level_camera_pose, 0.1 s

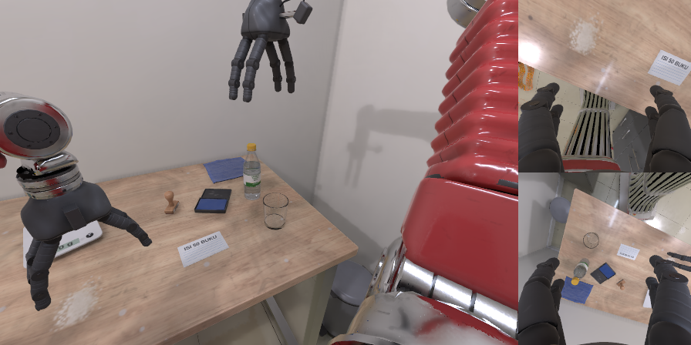R 12 58 469, 0 100 0, -64 0 -77, 126, tips 18 -74 147, 18 74 147, -18 74 147, -18 -74 147. L -278 305 243, 0 100 0, 64 0 77, 126, tips 18 74 147, 18 -74 147, -18 -74 147, -18 74 147. Camera 477, 0 48 88, 100 0 0
R503514367500600500436500423126t500500500i500500500m500500500r500500500 L431576311500600500564500577126t500500500i500500500m500500500r500500500

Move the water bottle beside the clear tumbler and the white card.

L431581311
